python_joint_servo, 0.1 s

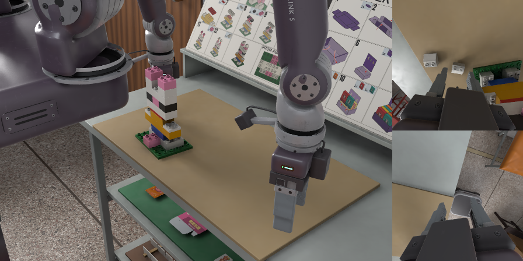R joints 52 26 44 100 0 11 12, 252 -438 160, -1 1 -100, -90 -44 0, 60. L joints -5 40 63 60 -1 17 -23, 421 159 57, 0 1 -100, -48 -88 0, 48. Torso joints 836. Base. Camera -222 -811 639, 53 68 -50, 79 -62 -1
right.servo_j([0.915, 0.452, 0.767, 1.738, -0.004, 0.190, 0.207])
right.gripper.move(0.060)
left.servo_j([-0.084, 0.707, 1.094, 1.050, -0.014, 0.291, -0.402])
left.gripper.move(0.048)
torso.move(0.836)
base.move(0.000, 0.000, 0.000)

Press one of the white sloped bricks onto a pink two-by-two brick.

pass
